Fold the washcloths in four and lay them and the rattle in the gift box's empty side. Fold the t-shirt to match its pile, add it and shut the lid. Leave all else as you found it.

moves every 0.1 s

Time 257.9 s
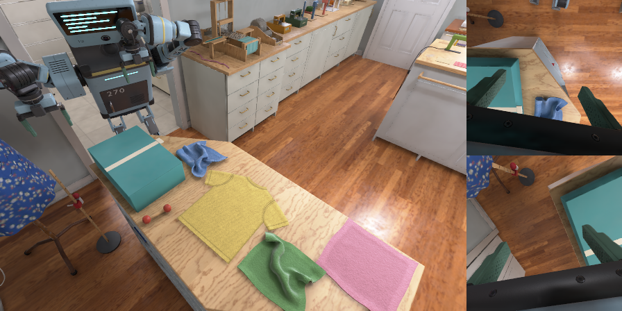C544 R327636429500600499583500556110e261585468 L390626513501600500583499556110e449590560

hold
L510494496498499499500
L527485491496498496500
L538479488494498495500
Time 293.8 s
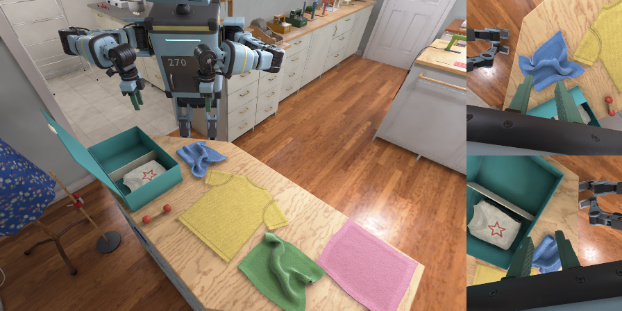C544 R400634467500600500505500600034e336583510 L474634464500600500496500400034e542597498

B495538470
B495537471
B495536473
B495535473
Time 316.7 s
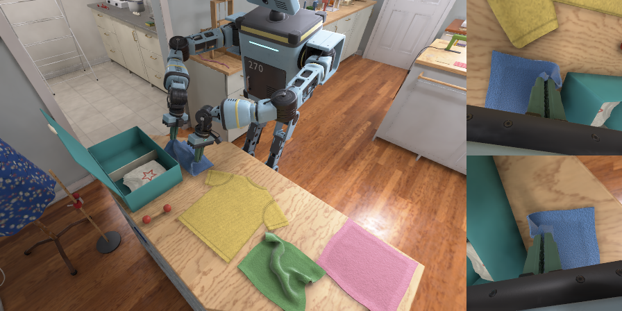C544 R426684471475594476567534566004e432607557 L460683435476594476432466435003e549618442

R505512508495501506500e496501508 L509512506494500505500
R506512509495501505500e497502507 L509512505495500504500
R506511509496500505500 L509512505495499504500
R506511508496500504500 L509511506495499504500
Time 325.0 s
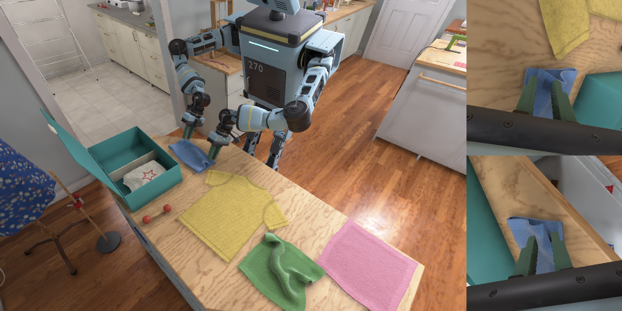C544 R438692484459582461559557557022e429614566 L473692448460582459441443443022e562626436

R507482508503500498500 L507481508503500497500
R507481507506500495500 L506480506506500495500
R506480505506500493500 L506481506507500494500
R505481505506500493500 L505481506506500494500
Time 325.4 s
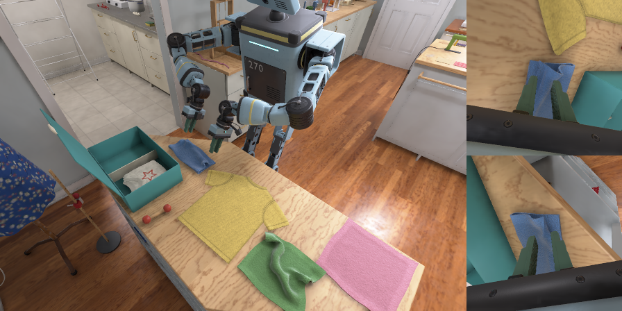C544 R441684487465588467563548561022e428607568 L476684451466588466437452439022e563621434

R504484504505500495500 L504484505505500495500
R503488503504500497500 L503489504504500496500
R502495502 L502495502
R500498500501500499500 L500498500
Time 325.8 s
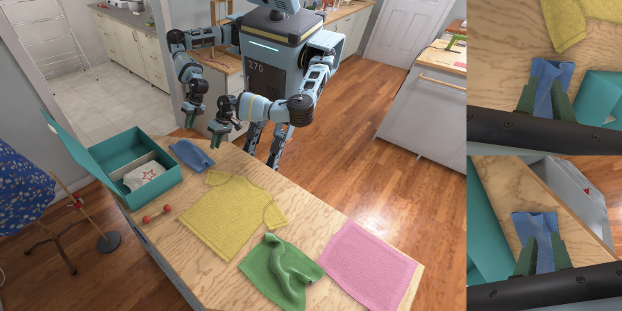C544 R443680488469591471565542563022e427603569 L478679452470591470435458437022e563617434

R500500500
hold
R500500500500501500510 L500500500500500500510
R501500498500504499500 L504498498501499499500e502495498
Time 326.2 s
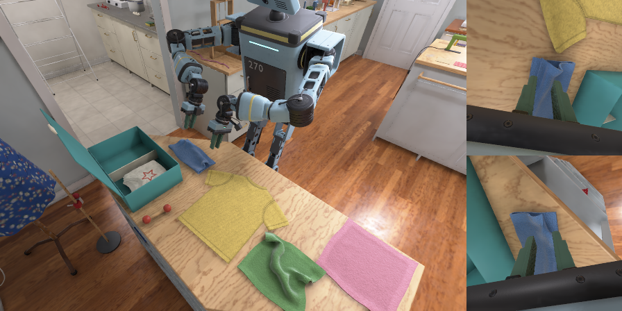C544 R443679488469591472566542562031e427603569 L478679452470591470435458437030e563617434

R502498497499508498500 L508495495502498499500e506493495
R504496496499513497500 L512492492502497499500
R506495495499517496500 L516491491503497498500
R506494493499518496500e506498486 L518488489504497498500
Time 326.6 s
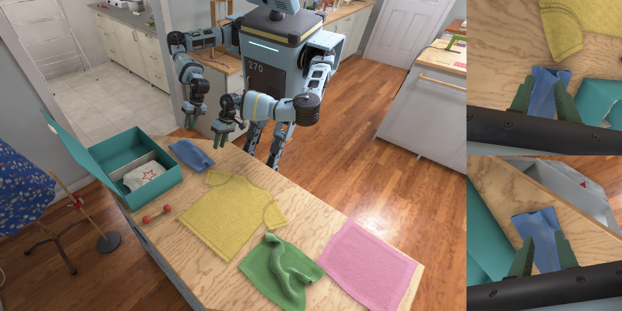C544 R445678486469592477580539546032e428604565 L484676448474592473437462433032e567615431

R506495493499518496500 L518489489504496497500
R506495494499518496500 L517489489503496497500
R506496494499519495500 L517489490503496498500
R505494494499518495500 L518488490503496498500
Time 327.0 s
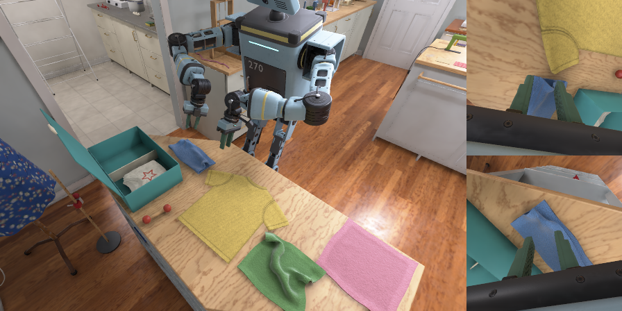C544 R447675483470594484592533521032e431604560 L491670443479595476440468427032e574611428

R506494494499518496500 L518489490504497497500
R507495494499518496500 L517489490504497498500
R506495494499518495500 L517489489503496498500
R506495493499518495500e506498489 L518489490503496497500
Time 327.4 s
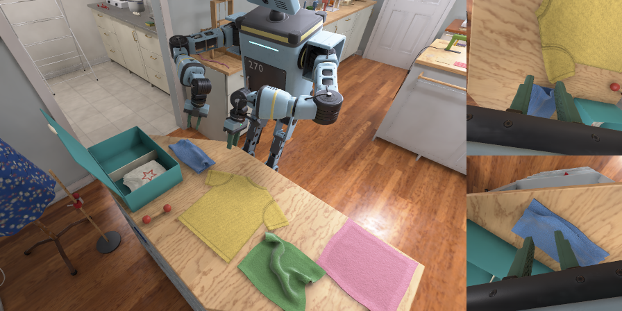C544 R450673481473596490596526494032e433606555 L499665438483596480443474423032e582609426

R506495493499518496500 L517489490504496498500
R506494493499518496500 L517489490504496498500
R507494494499518495500 L518489490503496497500
R507494494499518495500 L517488490503497498500
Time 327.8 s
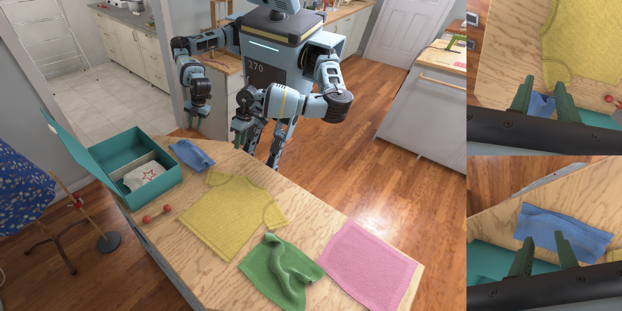C544 R453670478478597496592520467032e435605551 L507660434488598484446480418032e588606424

R506495493499518496500 L517489490503497498500
R507495493499518496500 L518489489503496497500
R508495493499518495500 L518488489504496497500e514491499
R506495493499518495500 L517488490504496498500e514491499
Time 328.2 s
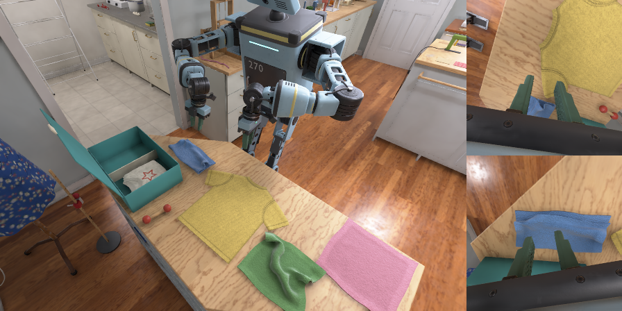C544 R456668474484599499580513442032e438606547 L515655429492599489450486414032e595603424

R507494493499518496500 L517489490503496498500
R507494493499518496500 L517489490503496498500
R507494493499518496500e504497494 L517488490503496498500
R507495493499518495500e504497495 L518489490504497497500
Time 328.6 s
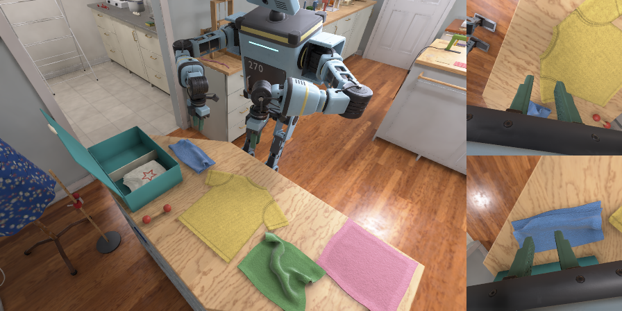C544 R459665471491600501562507422032e440606544 L522650424496600493455492411032e601601423

R507495493499518495500 L517489490504497497500
R507494493499519496500 L517488490503496498500
R507495493499518496500 L517490491503496498500
R505495494499514496500 L514491492503497498500
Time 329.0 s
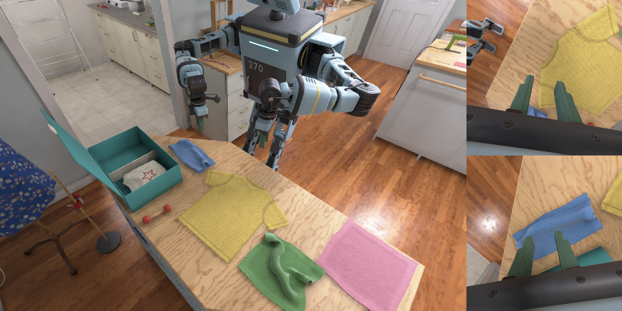C544 R462663468498600501538502408032e442607542 L530645420500600498460498408032e607599424

R503497496499510497500 L509493494502498499500
R502499498 L505496497
R501500499500501500500
hold
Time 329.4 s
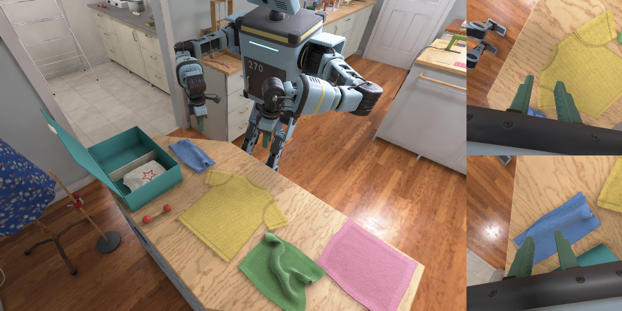C544 R463662467500600501532501405032e442607541 L531644419500600499461499408032e609599424

hold
hold
B501497505
B503491513
L499500500 B506485522
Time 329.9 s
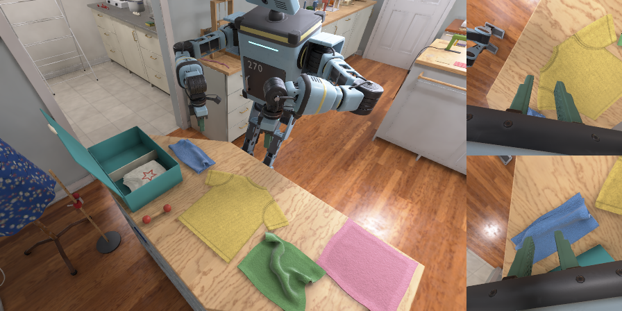C544 R463662466500600501535501406032e441607540 L533644419500600499463499407032e609599426

R498500501 B509480530
B511475538
B512471544
B513468548
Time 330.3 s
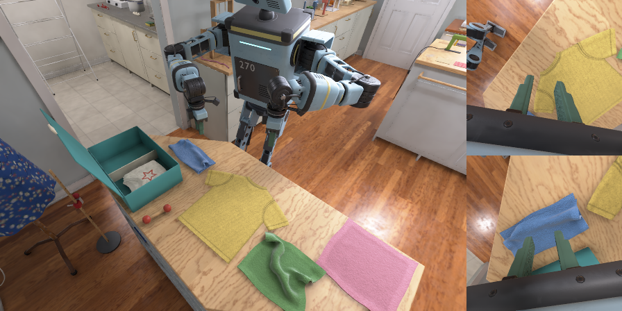C544 R462662459500600501546501411032e432607531 L537644421500600499475499403032e612599436

B514467550
B515467551
B514467551
B514468550
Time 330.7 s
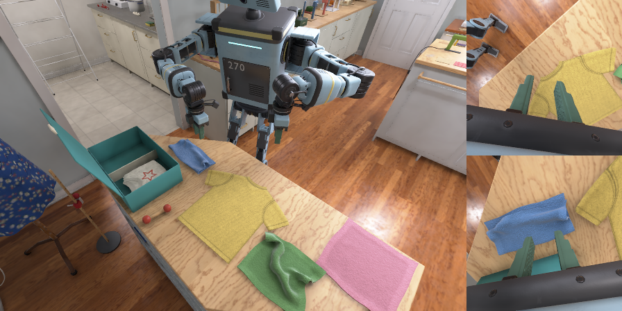C544 R463662451500600501559501420032e422607517 L543644425500600499491499400032e615599452

B513471545
B511474539
B508478533
B506484525
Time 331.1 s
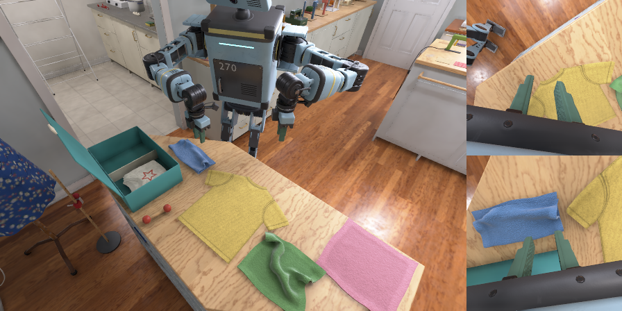C544 R464662445500600501568501427032e415607505 L546644429501600499502499400032e615599464

B504490516
B502495507
hold
hold
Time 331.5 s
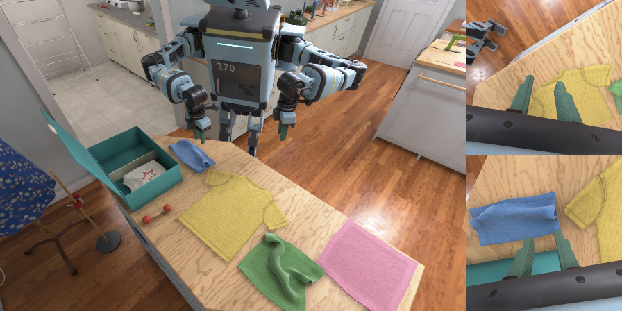C544 R464662444500600501570501428032e414607501 L547644429501600499504499400032e614599467

hold
hold
hold
R500507499500500500508
R500515498
